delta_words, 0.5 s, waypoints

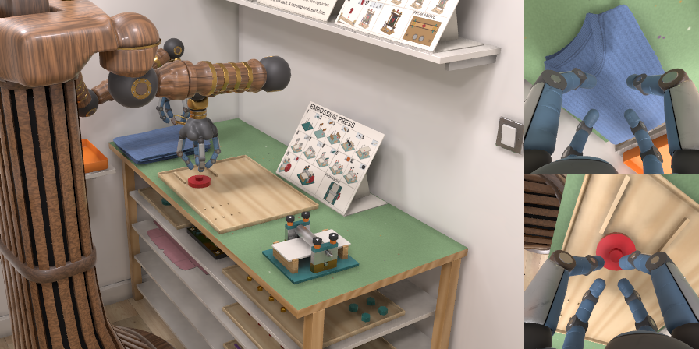R -216 942 2235, 0 100 -1, 97 0 23, 38, tips 0 -29 179, 29 0 179, 0 29 179, -29 0 179. L -340 895 2620, 0 100 0, 63 0 -78, 70, tips 0 45 179, 45 0 179, 0 -45 179, -45 0 179. Base. Camera 1030, 0 40 92, 100 -1 0

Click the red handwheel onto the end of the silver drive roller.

R left 7 down 18 away 11 ccw 2 close 1t500500500i500500500m500500499r500500499 L right 1 up 1 near 1 tipaway 0 close 1t500500500i500500500m500500500r500500500 B500500500
